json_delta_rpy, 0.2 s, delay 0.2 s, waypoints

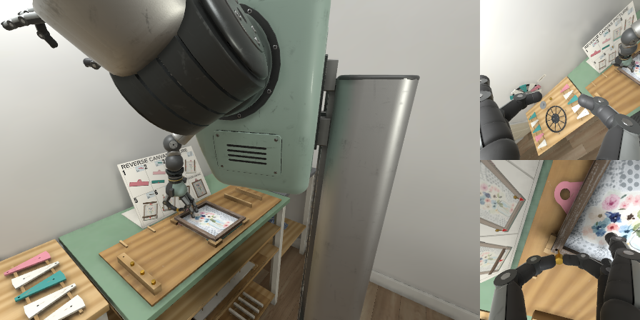R 494 -343 63, 0 0 -100, -98 -18 0, 8, tips 0 -15 128, 23 77 145, 0 11 130, -23 77 145. L 499 13 666, 68 -34 -65, -73 -45 -52, 53, tips 0 36 132, 23 -103 129, 0 -34 134, -23 -102 129. Base. Camera -32 434 611, 28 -91 -32, -95 -30 2

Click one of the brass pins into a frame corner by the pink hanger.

{"right": {"position": {"x": 3.2, "y": 3.1, "z": -4.0}, "rotation": {"roll": -3.0, "pitch": 1.0, "yaw": -0.1}, "grip": 0.00, "thumb": {"thumb_x": 0.0, "thumb_y": 4.0, "thumb_z": -1.7}, "index": {"index_x": 0.0, "index_y": 0.1, "index_z": -0.1}, "middle": {"middle_x": 0.0, "middle_y": -7.8, "middle_z": -4.0}, "ring": {"ring_x": 0.0, "ring_y": 0.1, "ring_z": -0.1}}, "left": {"position": {"x": 0.1, "y": 0.1, "z": 0.2}, "rotation": {"roll": 0.2, "pitch": -0.1, "yaw": -0.1}, "thumb": {"thumb_x": 0.0, "thumb_y": 0.1, "thumb_z": -0.1}, "index": {"index_x": 0.0, "index_y": 0.5, "index_z": 0.8}, "middle": {"middle_x": 0.0, "middle_y": -0.4, "middle_z": 0.2}, "ring": {"ring_x": 0.0, "ring_y": 0.1, "ring_z": 0.1}}, "base": {"forward": -0.2, "left": -0.3, "turn_left": 0.0}}
